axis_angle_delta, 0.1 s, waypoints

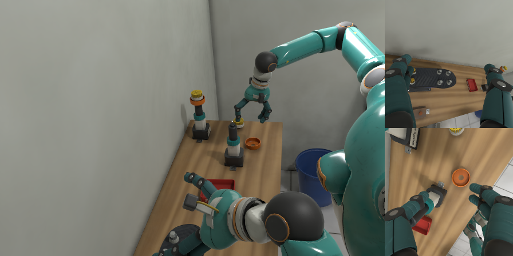R 449 -362 944, 26 -4 -97, -83 -51 -20, 73, tips 0 -46 146, 12 44 147, -12 45 147. L 416 348 1189, 83 -27 -48, -3 -90 44, 126, tips 0 75 145, 12 -74 147, -12 -74 147. Base. Camera 198 722 1650, 34 -76 -55, -93 -34 -11

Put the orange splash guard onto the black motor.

right position: -0.8 -1.6 -3.1; rotation: -0.31 -0.10 0.95 27.2; gripper: 7.4; thumb: 0.0 -0.1 0.0; index: 0.0 0.0 0.0; middle: 0.0 0.0 0.0
left position: 0.0 0.0 0.0; rotation: -0.51 0.26 0.82 0.1
base: 0.0 0.0 0.0
